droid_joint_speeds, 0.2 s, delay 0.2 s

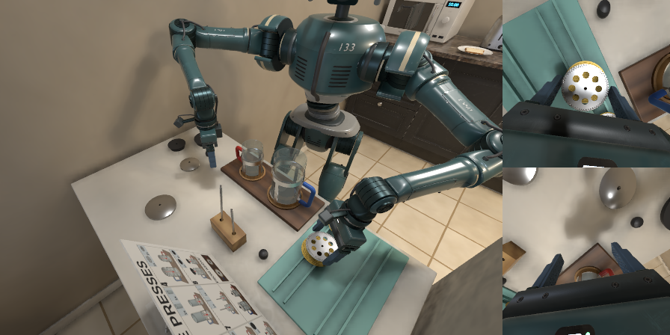R joints 103 50 -118 109 -88 70 100, 431 -230 910, 0 0 -100, -68 -73 0, 90. L joints 65 53 -79 98 -103 63 -9, 505 215 858, 21 -27 -94, -79 -61 0, 86. Torso joints 405. Base. Camera 862 226 1424, -61 -40 -68, -55 83 0

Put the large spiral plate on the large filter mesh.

[0.00, 0.00, 0.00, -0.01, 0.00, 0.00, -0.01, 0.19, -0.06, -0.04, -0.02, -0.07, -0.04, -0.07, -0.02, 0.25, 0.000, 0.000, 0.000, 0.00]
